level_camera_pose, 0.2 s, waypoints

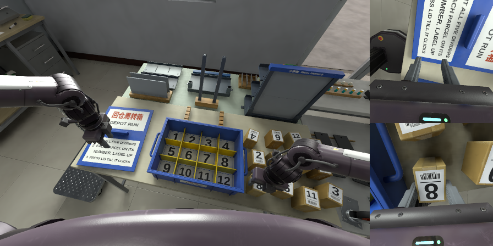R 309 658 150, 0 100 -1, 95 0 -31, 53. L -324 550 305, 0 100 0, 0 0 100, 40. Base. Head 0 54. Camera 1513, 0 81 58, 100 0 0
R577664288500600499595500469053 L419638326500600500500500600040 B500500500 E500500

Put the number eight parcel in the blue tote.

R577658288500600500595500469048
